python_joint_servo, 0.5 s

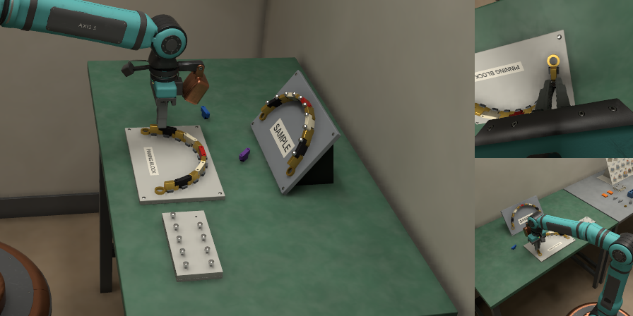R joints -26 -5 112 0 74 9, 538 232 50, 0 0 -100, -28 96 0, 10. Camera 738 -1436 1027, 0 84 -54, 99 6 9
arm.servo_j([-0.451, -0.093, 1.949, 0.002, 1.285, 0.164])
arm.gripper.move(0.010)

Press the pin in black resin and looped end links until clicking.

arm.servo_j([-0.452, -0.091, 1.952, 0.001, 1.282, 0.165])
arm.gripper.move(0.023)
